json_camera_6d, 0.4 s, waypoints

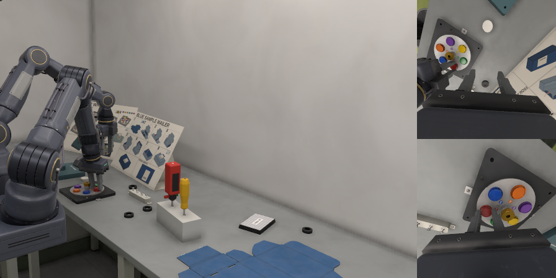R -456 192 1725, 3 91 41, -95 -11 30, 24. L -441 51 1827, -4 97 24, 35 -21 91, 51. Base. Camera 651, 4 -97 -24
{"right": {"position": [-0.456, 0.192, 1.725], "rotation": [-0.315, 0.400, -0.861, -0.949, -0.107, 0.297], "gripper": 0.024}, "left": {"position": [-0.441, 0.051, 1.827], "rotation": [-0.935, -0.119, 0.335, 0.354, -0.210, 0.911], "gripper": 0.051}, "base": [0.000, 0.000, 0.000]}

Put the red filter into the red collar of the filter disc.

{"right": {"position": [-0.455, 0.195, 1.726], "rotation": [-0.315, 0.400, -0.861, -0.949, -0.107, 0.297], "gripper": 0.018}, "left": {"position": [-0.441, 0.051, 1.827], "rotation": [-0.935, -0.119, 0.335, 0.354, -0.210, 0.911], "gripper": 0.051}, "base": [0.000, 0.000, 0.000]}
